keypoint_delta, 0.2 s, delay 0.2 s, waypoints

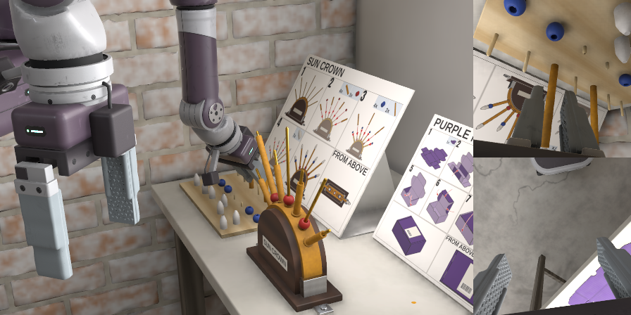R -138 243 502, 0 100 0, 38 0 92, 94. L 14 479 1224, 41 77 49, -76 0 65, 21. Base. Camera 1317, -2 34 94, 100 5 0

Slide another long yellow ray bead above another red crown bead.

R500500500 L509514510501501499500500498 B500500499
